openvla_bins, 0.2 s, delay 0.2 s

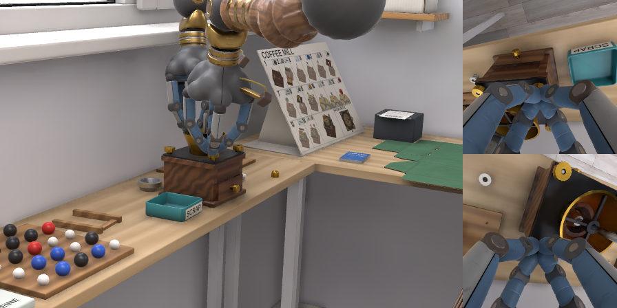R -78 -53 1667, 3 100 -2, -81 1 -59, 4, tips 0 -14 177, 10 -1 179, -2 9 177, -15 -1 177. L -37 -18 1524, -12 87 48, 5 49 -87, 3, tips 0 11 177, 9 -1 176, -1 -12 179, -10 0 178. Camera 461, 4 -97 -23

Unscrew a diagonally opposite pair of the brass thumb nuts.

128 128 128 128 128 128 0 128 129 129 128 128 128 128 128 128 129 128 128 128 128 128 139 54 88 0 128 128 128 128 128 128 129 129 128 128 128 128
